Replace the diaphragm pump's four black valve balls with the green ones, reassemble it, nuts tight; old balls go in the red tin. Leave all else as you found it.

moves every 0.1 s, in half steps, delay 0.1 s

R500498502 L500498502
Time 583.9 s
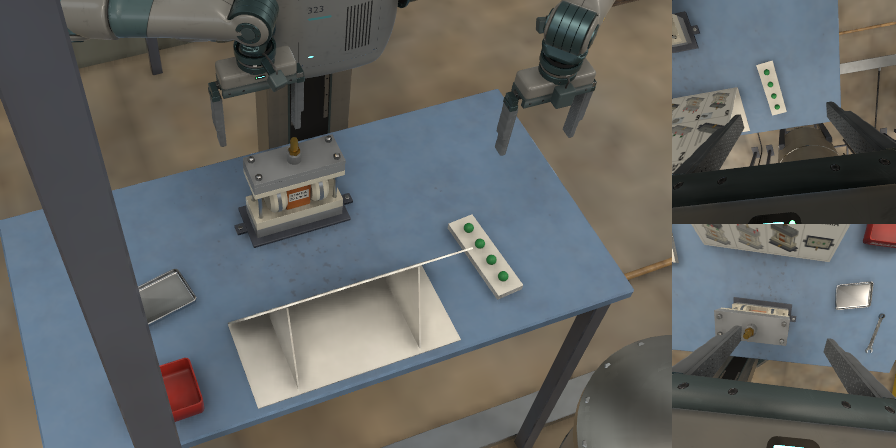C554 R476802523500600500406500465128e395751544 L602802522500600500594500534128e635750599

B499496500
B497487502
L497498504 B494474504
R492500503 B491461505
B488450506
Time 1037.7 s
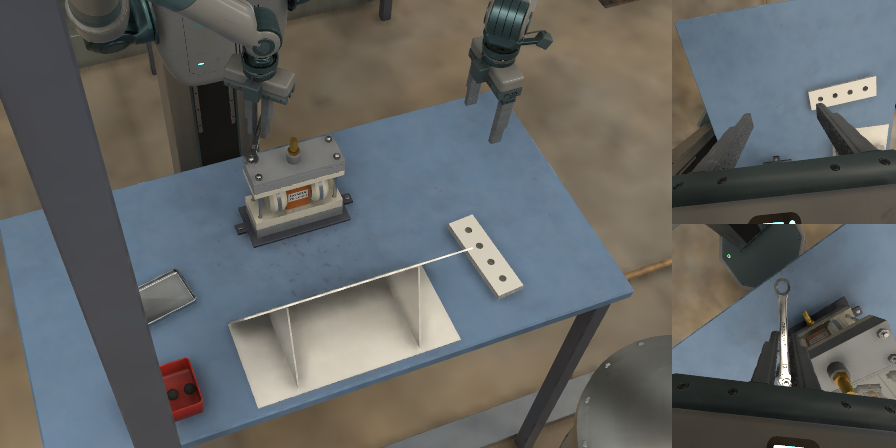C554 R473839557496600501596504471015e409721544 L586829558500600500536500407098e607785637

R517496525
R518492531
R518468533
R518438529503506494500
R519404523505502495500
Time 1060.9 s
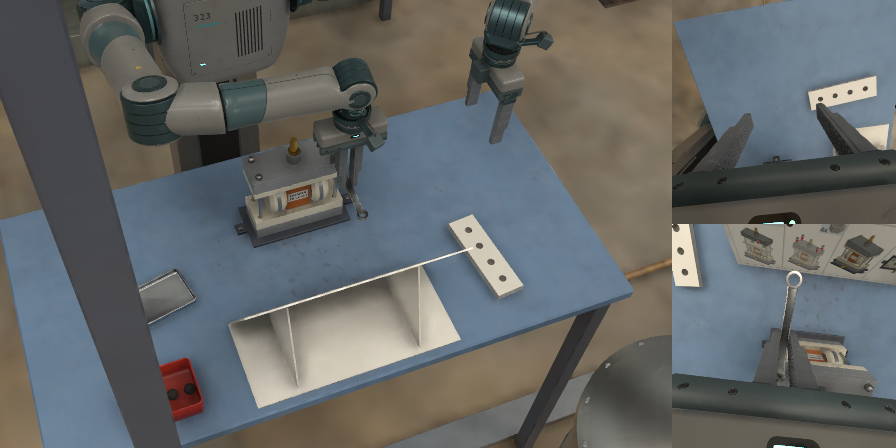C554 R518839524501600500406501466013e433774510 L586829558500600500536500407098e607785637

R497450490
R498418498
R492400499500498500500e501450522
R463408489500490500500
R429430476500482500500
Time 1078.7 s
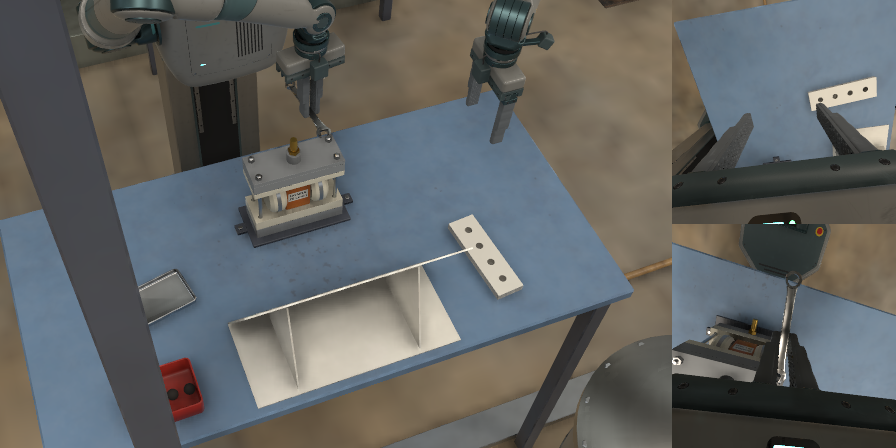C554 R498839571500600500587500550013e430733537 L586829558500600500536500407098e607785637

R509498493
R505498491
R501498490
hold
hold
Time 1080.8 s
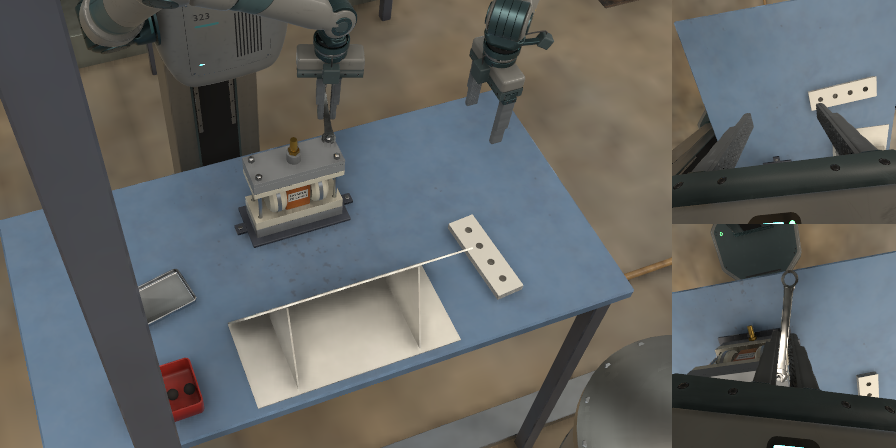C554 R508839569498600500600502499014e439731546 L586829558500600500536500407098e607785637

R539498495499560494500
R539498494499560494500
R540498490499562494500
R540498486497562493500
R541498484497562493500
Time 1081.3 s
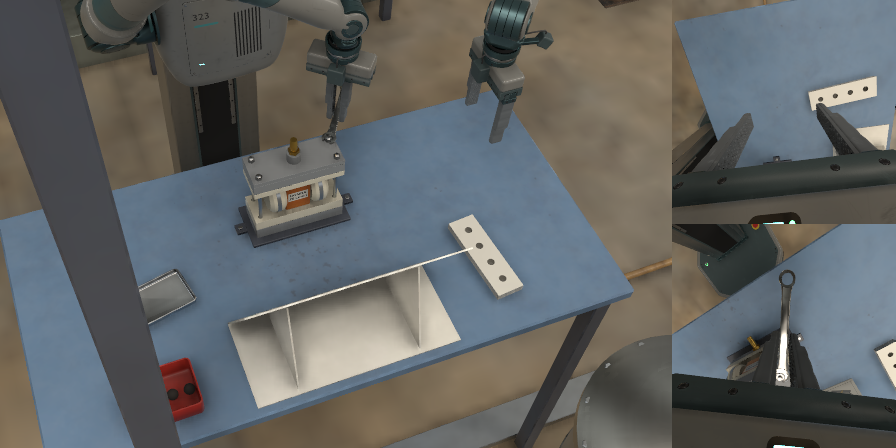C554 R513839569497600501594503467015e443730551 L586829558500600500536500407098e607785637

R539498481497558493500
R533498482497544493500
hold
hold
hold
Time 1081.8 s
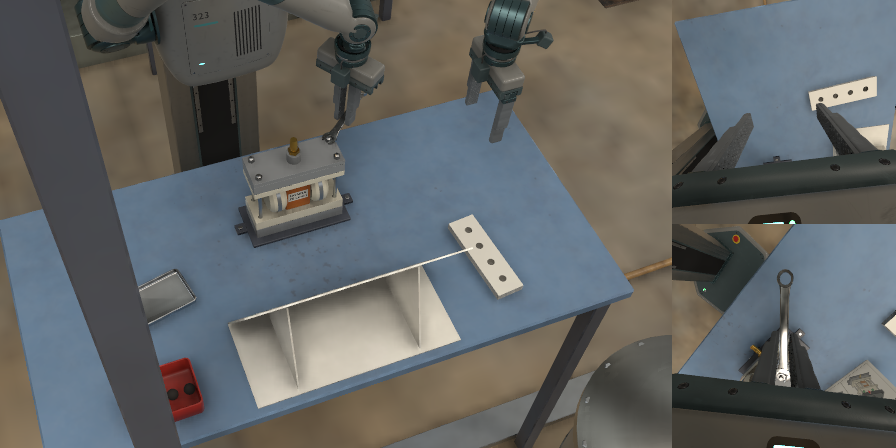C554 R516839567497600501583504444015e446729555 L586829559500600500536500407098e607785637

hold
R511498495497500493500
R506498499497488492500
R500498502497478492500
R497498506497474493500
R500498512499482496500
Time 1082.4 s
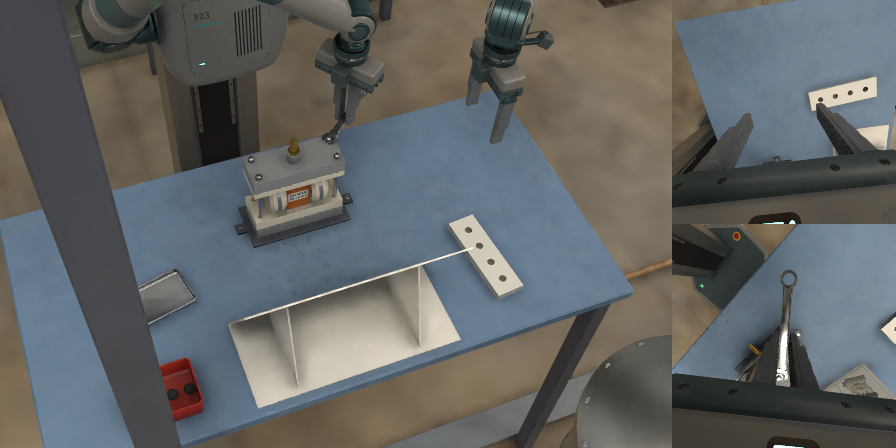C554 R517839567498600501587502450014e445729554 L586829558500600500536500407098e607785637

R509498521
R518498529
R518496531500494498500
R492496529500476500500
R464496527500454500500
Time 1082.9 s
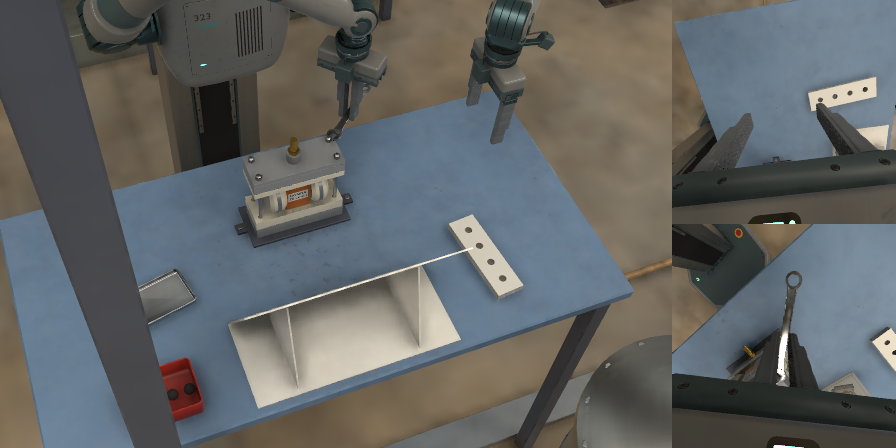C554 R519839572500600500591500458013e447729556 L587829558500600500536500407098e607785637

R442498522500436500500
R435498517500428500500
R436498509502424500500
R439498503502424500500
R442498498502424500500
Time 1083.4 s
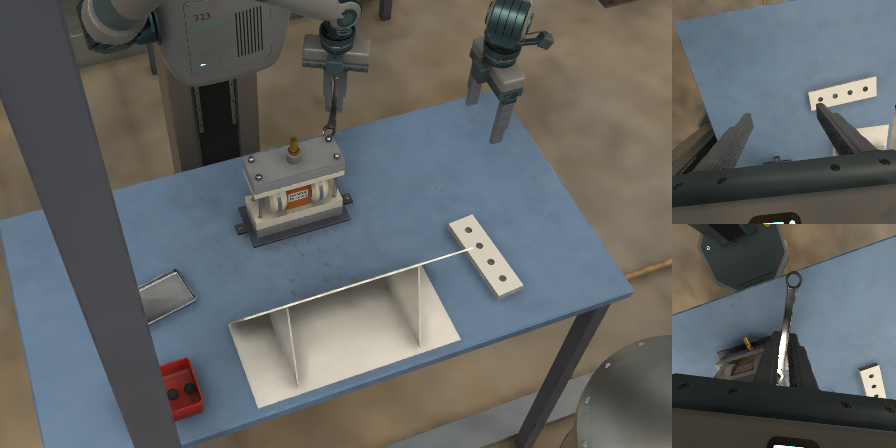C554 R510839575500600500600500497013e440729550 L586829558500600500536500407098e607785637

R441498492500424500500
R442500484500426500500
R444498480500430500500
R462498480500450500500
R480498483
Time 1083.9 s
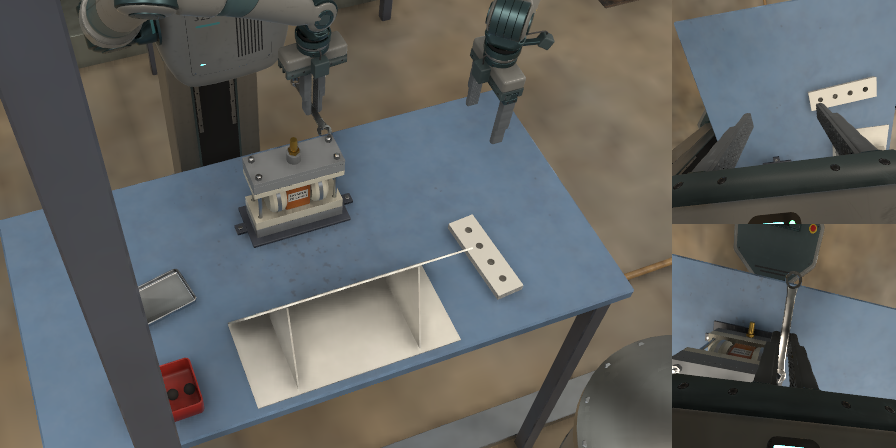C554 R498839573501600500588499548013e431733537 L586829558500600500536500407098e607785637

R495498489500490502500
hold
hold
hold
R496498501
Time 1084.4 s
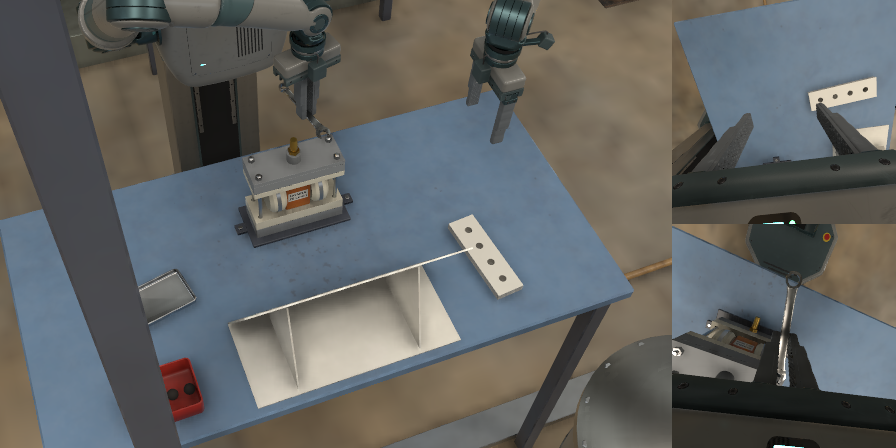C554 R497839570499600500581500559013e429735534 L586829558500600500536500407098e607785637

hold
R498498502
R500498500500498498500
R505498497
R507498495
R507498493
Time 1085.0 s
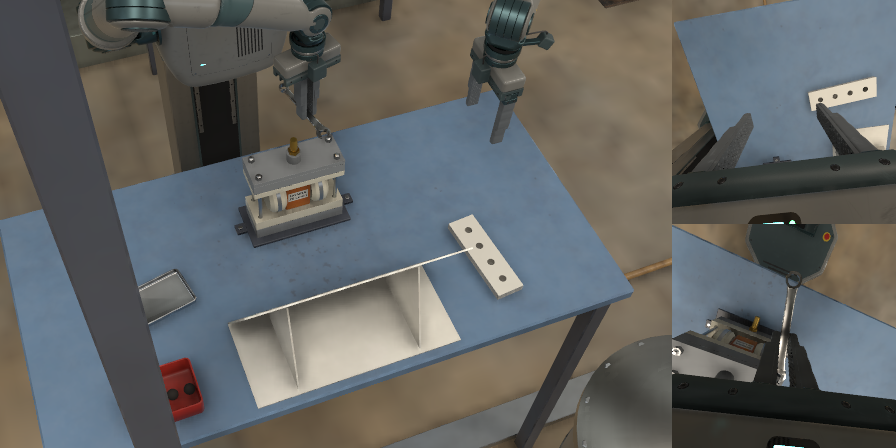C554 R497839570500600500581500559013e429735534 L586829558500600500536500407098e607785637

R503498490
hold
hold
R496498499
hold
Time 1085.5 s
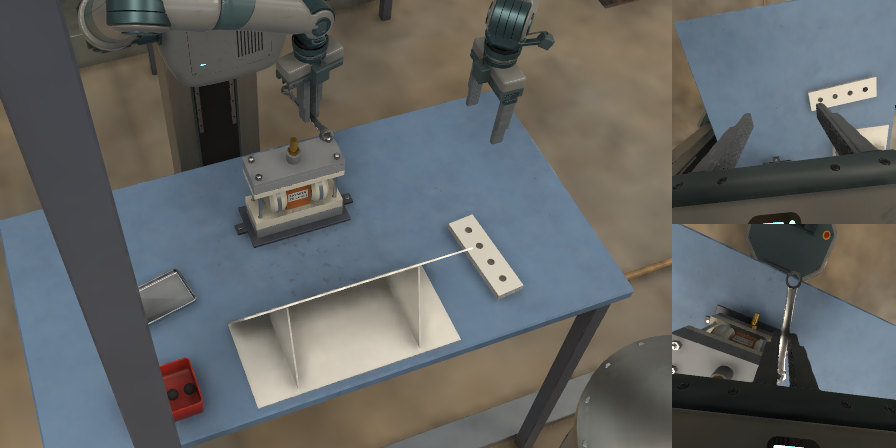C554 R498839568500600501580499559013e429736533 L586829558500600500536500407098e607785637

hold
R499498494
R502498488
hold
R501498494498504500500
R506498503498518500500
R513498510498534502500
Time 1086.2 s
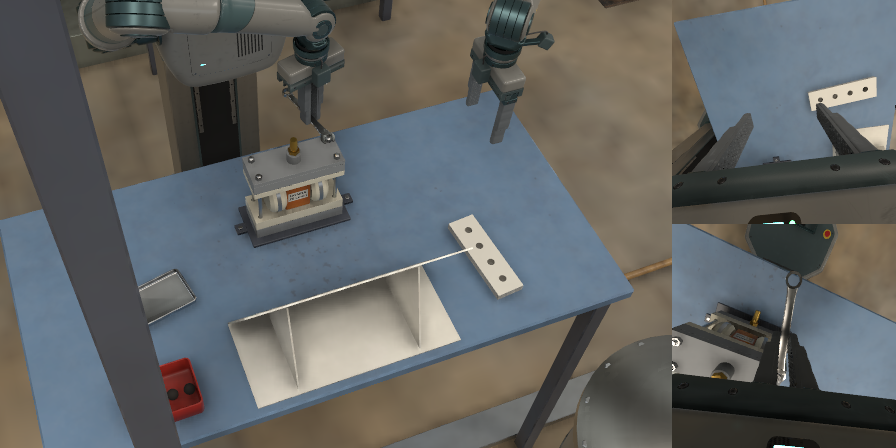C554 R499839567500600501581499559013e429737532 L586829558500600500536500407098e607785637

R520498513500546500500
R524498514500552500500
R534498515503558496500
R542498518501560494500
R548498517501562494500
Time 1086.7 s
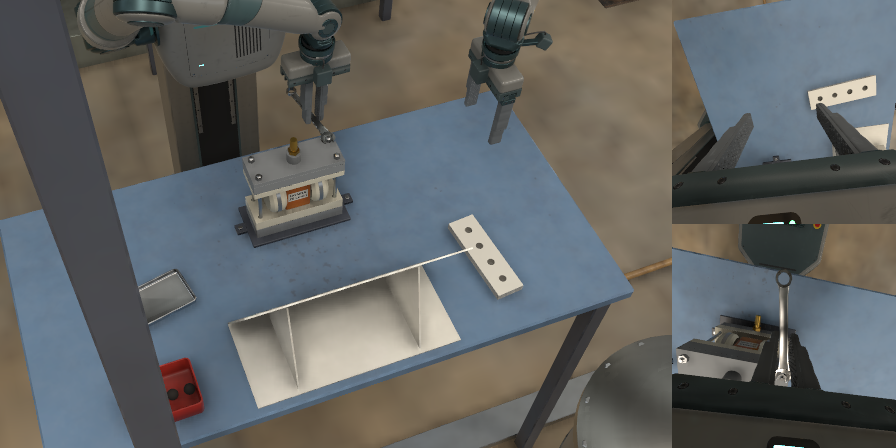C554 R500839567498600499592503538017e433734538 L585829557500600500536500407098e607785637

R550498515501562494500
R551498511501562492500
R551498507501558492500
R544498504501546490500
hold
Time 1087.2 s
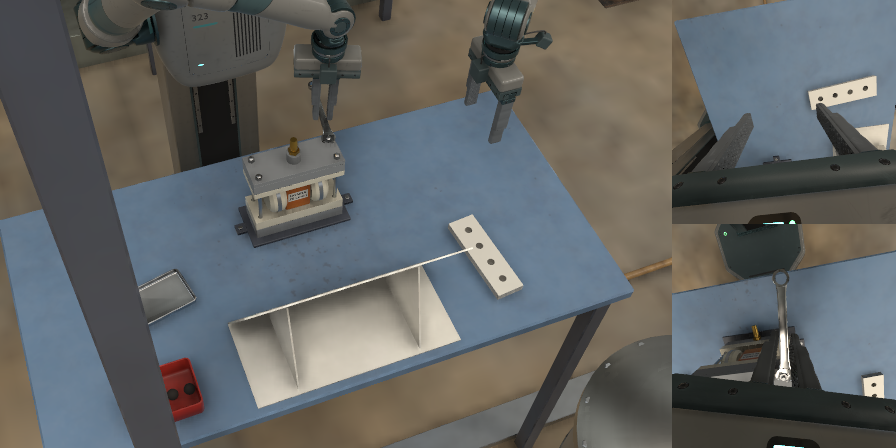C554 R505839569496600499600504503017e439731545 L585829558500600500536500407098e607785637

hold
hold
R528496504
hold
R524496503499500490500
R514496504501484490500
